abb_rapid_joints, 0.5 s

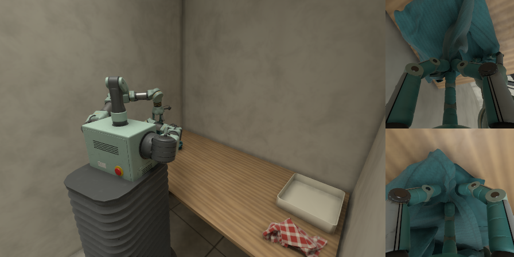R joints 77 -20 -87 57 -140 109 120, 464 197 852, 1 -1 -100, -20 98 -1, 30, tips 0 -24 144, 21 12 145, -18 10 143. L joints 108 33 -98 86 -123 110 -88, 592 213 1060, 19 10 -98, -24 -96 -14, 2, tips 0 11 144, 8 -4 142, -7 -3 142. Torso joints 355. Base. Camera -515 -616 1531, 84 40 -36, 44 -90 2
T_ROB_R: MoveAbsJ [76.6,-19.7,-87.3,57.3,-140.3,108.7,120.5], vmax, fine, tool0;
T_ROB_R: g_MoveTo 30.1;
T_ROB_R: Set_thumb [0.0,-24.2,144.0];
T_ROB_R: Set_index [20.7,11.8,144.9];
T_ROB_R: Set_middle [-18.4,10.3,143.4];
T_ROB_L: MoveAbsJ [107.9,32.8,-98.4,85.9,-122.9,109.6,-87.8], vmax, fine, tool0;
T_ROB_L: g_MoveTo 2.1;
T_ROB_L: Set_thumb [0.0,10.6,143.5];
T_ROB_L: Set_index [7.6,-4.3,142.2];
T_ROB_L: Set_middle [-7.3,-2.9,142.5];
Set_torso [354.6];
Set_base [0.0,0.0,0.0];

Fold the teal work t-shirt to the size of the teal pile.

T_ROB_R: MoveAbsJ [76.0,-19.6,-87.2,57.0,-140.2,108.2,120.4], vmax, fine, tool0;
T_ROB_R: g_MoveTo 64.8;
T_ROB_R: Set_thumb [0.0,-39.5,147.3];
T_ROB_R: Set_index [32.7,18.8,147.2];
T_ROB_R: Set_middle [-34.7,20.3,147.5];
T_ROB_L: MoveAbsJ [107.9,32.7,-98.4,85.5,-122.9,109.6,-88.0], vmax, fine, tool0;
T_ROB_L: g_MoveTo 15.3;
T_ROB_L: Set_thumb [0.0,-9.2,130.6];
T_ROB_L: Set_index [-16.2,9.2,123.1];
T_ROB_L: Set_middle [16.6,10.0,123.2];
Set_base [0.0,0.1,0.0];
